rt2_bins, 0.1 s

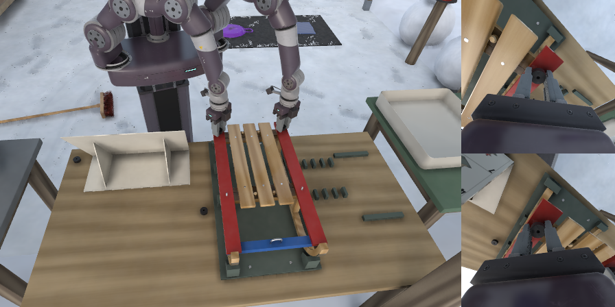R 301 130 179, 0 0 -100, -49 87 0, 29. L 370 381 180, 0 0 -100, -24 97 0, 27. Base. Camera 1109 -171 994, -61 27 -74, 37 93 3

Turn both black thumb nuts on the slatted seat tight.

0 128 128 128 128 128 85 198 128 128 128 128 129 82 203 128 128 128
